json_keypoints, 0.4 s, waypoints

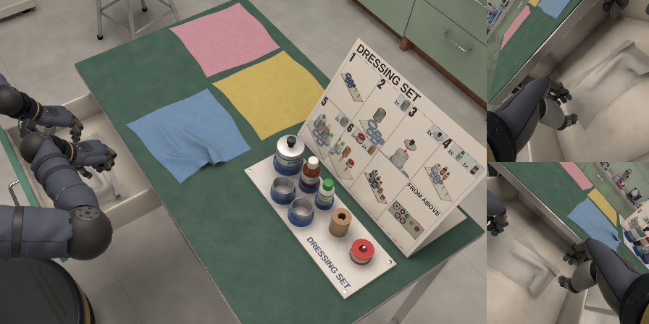R 465 -64 804, 0 0 -100, 100 4 0, 33, tips 15 23 124, 24 71 125, 6 71 125, -10 40 66, -22 39 59. L 452 126 737, -8 2 -100, -98 19 8, 32, tips 15 -23 125, 21 -70 125, 4 -71 125, -13 -71 122, -27 -73 109. Base. Camera 303 -891 1895, 35 46 -82, 79 -61 0
{"right": {"points": [465.1, -64.3, 923.9, 439.0, -65.3, 803.9, 491.5, -63.3, 804.0], "thumb": [14.8, 23.2, 124.2], "index": [23.6, 70.7, 125.2], "middle": [6.1, 70.7, 125.0], "ring": [-9.6, 39.9, 66.4], "little": [-21.6, 38.6, 59.4]}, "left": {"points": [461.9, 123.1, 856.9, 426.6, 130.7, 739.5, 477.8, 120.7, 735.1], "thumb": [15.0, -23.3, 124.7], "index": [20.8, -70.4, 125.2], "middle": [4.3, -70.8, 125.2], "ring": [-12.9, -70.8, 121.5], "little": [-27.2, -73.2, 108.9]}, "base": [0.0, 0.0, 0.000]}

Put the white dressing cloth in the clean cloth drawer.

{"right": {"points": [465.9, -64.8, 923.9, 439.9, -65.8, 803.8, 492.3, -63.8, 803.9], "thumb": [14.7, 23.3, 124.2], "index": [23.7, 70.6, 125.3], "middle": [6.0, 72.2, 125.5], "ring": [-9.7, 40.6, 65.8], "little": [-21.6, 38.7, 58.6]}, "left": {"points": [431.1, 126.5, 871.3, 404.7, 132.8, 751.5, 456.5, 121.9, 751.2], "thumb": [15.0, -23.4, 124.7], "index": [20.7, -71.1, 125.2], "middle": [4.3, -70.6, 125.2], "ring": [-12.7, -69.9, 122.2]}, "base": [-0.1, 0.0, 0.000]}
